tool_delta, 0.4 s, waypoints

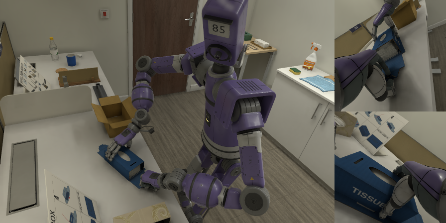R -164 896 872, -21 95 -22, -66 -31 -69, 95, tips 11 -4 125, 21 108 122, 4 104 126, -11 108 121. L -14 934 724, -18 98 12, 83 22 -52, 4, tips 17 -33 107, 18 -61 107, 6 -43 75, -10 -40 66. Base. Camera 1769, 4 57 82, 100 -8 0

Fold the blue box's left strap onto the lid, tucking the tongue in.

R500499501501500500485t500518502i500485504m500493501r501499500 L502492500495500500499t500500500i500500500m500500500r500500499 B500500500
